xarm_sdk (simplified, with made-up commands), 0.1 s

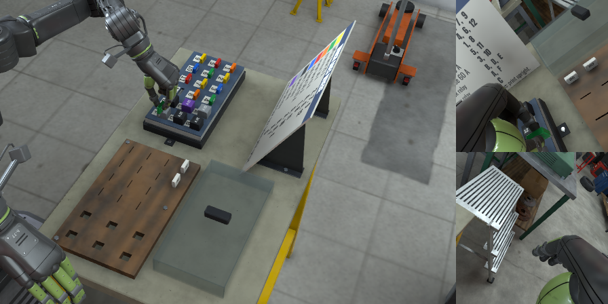R 597 -272 282, 0 0 -100, 100 0 0, 96, tips 15 -12 123, 21 106 124, 4 106 125, -13 107 122, -28 104 102. L 442 334 103, -1 0 -100, -100 -9 1, 0, tips 15 -37 124, 17 -56 125, 7 -44 64, -9 -41 57, -22 -41 52. Camera 1019 -614 1138, -26 63 -73, 89 45 7
right.set_servo_cartesian([597.2, -272.2, 282.4, -179.9, 0.1, 90.0])
right.set_gripper_position(850)
right.move_thumb(15.0, -12.0, 123.1)
right.move_index(21.1, 105.6, 124.2)
right.move_middle(4.0, 106.3, 125.3)
right.move_ring(-12.5, 106.7, 121.6)
right.move_little(-28.1, 104.4, 102.2)
left.set_servo_cartesian([442.0, 334.1, 103.2, 179.5, 0.0, -84.9])
left.set_gripper_position(0)
left.move_thumb(15.4, -36.9, 123.8)
left.move_index(16.6, -56.1, 125.3)
left.move_middle(6.8, -44.2, 63.8)
left.move_ring(-9.5, -40.8, 56.8)
left.move_little(-21.5, -40.9, 51.5)

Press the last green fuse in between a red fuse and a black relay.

right.set_servo_cartesian([597.1, -272.2, 282.5, -179.9, 0.1, 90.0])
left.set_servo_cartesian([435.1, 381.8, 103.0, 179.5, 0.1, -84.7])
left.move_thumb(16.3, -47.0, 120.7)
left.move_index(18.0, -46.2, 121.8)
left.move_middle(6.8, -45.2, 62.8)
left.move_ring(-10.5, -42.8, 55.8)
left.move_little(-21.3, -41.1, 51.1)
